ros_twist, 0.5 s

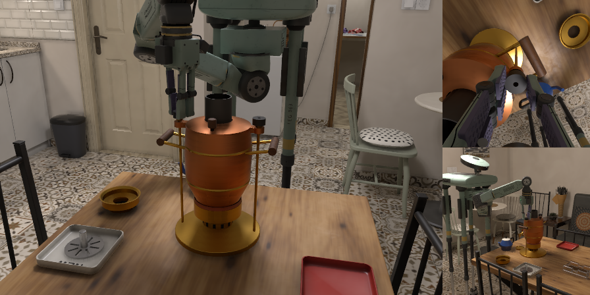R 734 -67 299, 0 0 -100, -49 -87 0, 26. Base. Camera 1523 216 522, -91 -22 -35, -23 97 1

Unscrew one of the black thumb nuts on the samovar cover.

twist: {linear: {x: 0.000, y: 0.001, z: 0.000}, angular: {x: 0.00, y: 0.00, z: 1.14}}
gripper: {position: 0.037}
cmd_vel: {linear: {x: 0.000, y: 0.000}, angular: {z: 0.000}}
